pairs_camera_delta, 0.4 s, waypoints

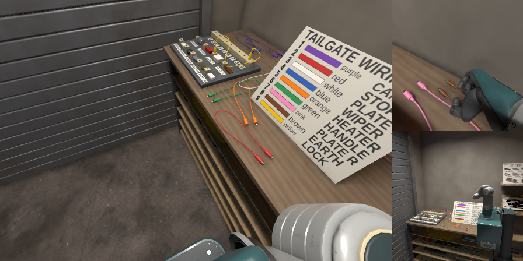R 684 -30 602, -24 25 94, 83 -45 34, 12, tips 17 28 106, 17 66 108, 7 44 74, -10 40 66, -22 39 60. Base. Head -25 52. Camera 1345, -1 -62 -79

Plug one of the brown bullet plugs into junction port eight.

position x=-2 y=+2 z=+3 rotation rx=+0.0 ry=-0.2 rz=-0.2 grip=+1 thumb thumb_x=+0 thumb_y=+0 thumb_z=+0 index index_x=+0 index_y=+0 index_z=+0 middle middle_x=+0 middle_y=+0 middle_z=-1 little little_x=+0 little_y=+0 little_z=+0 | base forward=+0 left=+0 turn_left=+0.0 | head pan=+0.1 tilt=+0.0
